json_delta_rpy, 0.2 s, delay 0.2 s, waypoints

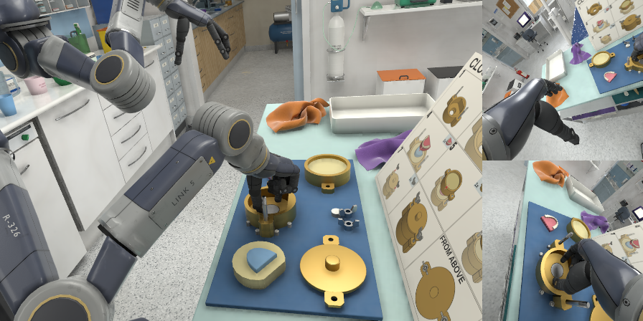R 510 -151 34, -1 1 -100, 81 58 0, 22, tips 15 21 125, 15 72 125, 6 44 68, -10 40 60, -22 41 54. L 460 181 262, 0 0 -100, -98 17 0, 96, tips 15 12 123, 21 -106 124, 4 -106 125, -13 -107 122, -28 -104 102. Base. Camera 365 -688 433, 16 87 -47, 97 -24 -11

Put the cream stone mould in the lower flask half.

{"right": {"position": {"x": -0.6, "y": 0.4, "z": 34.5}, "rotation": {"roll": -0.6, "pitch": -0.5, "yaw": 0.5}, "thumb": {"thumb_x": 0.2, "thumb_y": 0.4, "thumb_z": 0.0}, "index": {"index_x": 0.0, "index_y": 0.5, "index_z": 0.0}, "middle": {"middle_x": 0.0, "middle_y": 0.1, "middle_z": 4.8}, "ring": {"ring_x": 0.0, "ring_y": 0.0, "ring_z": 5.4}, "little": {"little_x": 0.6, "little_y": -1.5, "little_z": 5.1}}, "left": {"position": {"x": 0.4, "y": -0.3, "z": -0.4}, "rotation": {"roll": 0.2, "pitch": 0.1, "yaw": 0.5}}, "base": {"forward": 0.3, "left": 0.0, "turn_left": 0.0}}
